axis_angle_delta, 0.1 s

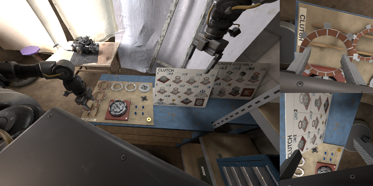R 590 -66 403, 0 0 -100, -71 -70 0, 110. L 291 487 108, 0 0 -100, 95 32 0, 63. Base. Head 24 52. Camera 118 31 671, 56 25 -79, 41 -91 0

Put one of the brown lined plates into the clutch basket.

right position: 0.1 0.0 -0.1
left position: 2.1 -4.6 3.0; rotation: 0.05 0.03 -1.00 3.6; gripper: 6.5
base: 0.0 0.0 0.0
